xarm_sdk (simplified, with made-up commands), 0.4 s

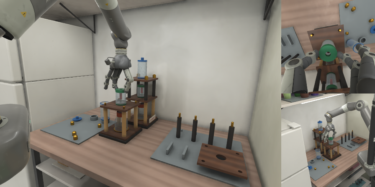R 574 321 265, -1 0 -100, -24 97 0, 54, tips 0 -40 176, 30 95 176, 0 37 178, -30 97 176. Base. Camera 187 -419 417, 56 80 -21, 82 -57 2
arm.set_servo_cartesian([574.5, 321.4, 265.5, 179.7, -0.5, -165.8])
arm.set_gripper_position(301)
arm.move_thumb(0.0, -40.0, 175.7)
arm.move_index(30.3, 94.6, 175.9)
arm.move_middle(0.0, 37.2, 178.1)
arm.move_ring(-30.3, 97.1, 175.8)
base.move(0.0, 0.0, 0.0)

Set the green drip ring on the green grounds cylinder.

arm.set_servo_cartesian([575.4, 321.3, 267.4, 179.7, -0.5, -165.8])
arm.set_gripper_position(355)
arm.move_thumb(0.0, -45.5, 175.7)
arm.move_index(30.3, 94.3, 176.1)
arm.move_middle(0.0, 42.3, 178.2)
arm.move_ring(-30.3, 96.5, 176.1)
